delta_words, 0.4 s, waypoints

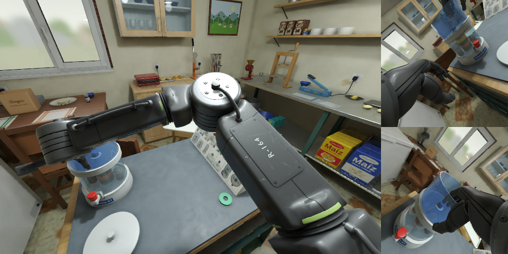R -319 312 317, -13 97 21, -54 -24 81, 52, tips 12 7 104, 18 72 105, 3 72 105, -10 72 102, -23 74 92. L -490 405 125, -1 95 31, 2 31 -95, 40, tips 12 -13 104, 20 -66 105, 5 -65 105, -9 -33 56, -18 -32 50. Base. Head -26 32. Camera 563, 0 53 85, 100 0 0

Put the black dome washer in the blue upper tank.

R right 2 up 61 away 1 ccw 1 open 1t500499500i500501499m500500500r500500500l500500500 L right 0 tipaway 0 open 1t500500500i500500500m500500500r500500500l500500500 B500500500 E500500
